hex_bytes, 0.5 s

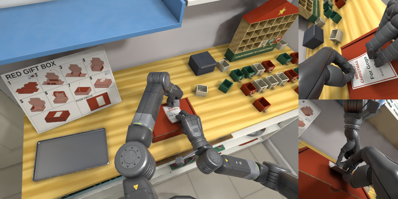R 147 699 373, -24 68 70, -17 -74 65, 2, tips 15 39 124, 23 55 125, 6 56 124, -10 43 56, -22 42 51. L 116 710 456, -12 99 -5, -85 -13 -51, 0, tips 14 -40 124, 23 -48 124, 6 -50 125, -10 -41 61, -22 -40 55. Base. Camera 795, 1 83 56, 100 -2 0

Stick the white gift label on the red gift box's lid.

7FE8028098008008007C180C6867F38008DF7FF8008D680C8037E486E8087E58537FA7FE807800800800FFF7F880E7F3800800800800800800800800800800800800800800800
